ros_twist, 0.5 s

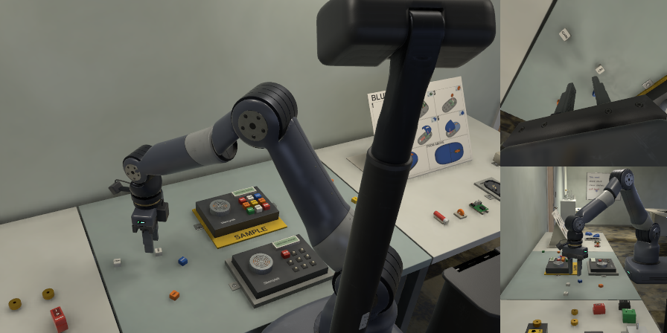R 473 301 76, -1 -1 -100, 84 -54 0, 34. Base. Camera -398 534 869, 73 -42 -54, -47 -88 5

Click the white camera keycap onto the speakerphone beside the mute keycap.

twist: {linear: {x: 0.071, y: 0.144, z: -0.062}, angular: {x: 0.01, y: 0.00, z: 0.57}}
gripper: {position: 0.034}
cmd_vel: {linear: {x: 0.000, y: 0.000}, angular: {z: 0.000}}
